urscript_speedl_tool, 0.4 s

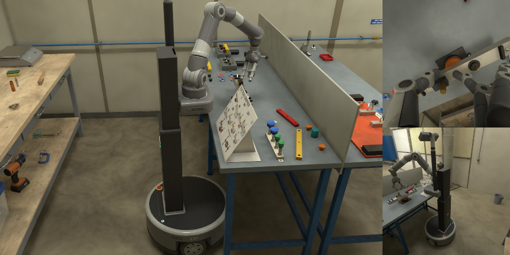R 405 875 2160, -2 100 -2, -48 -3 -88, 29, tips 0 -27 175, 30 119 162, 0 25 178, -30 119 162. Base. Camera 1078, -1 51 86, 100 1 0

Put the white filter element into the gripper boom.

speedl(in_tool([0.212, 0.097, 0.128, 0.02, 0.03, -0.61]), a=5)
rq_move(196)
set_thumb([0.000, -0.007, 0.000])
set_index([0.000, 0.006, -0.007])
set_middle([0.000, 0.007, 0.000])
set_ring([0.000, -0.002, 0.002])
set_base([0.000, 0.000, 0.000])
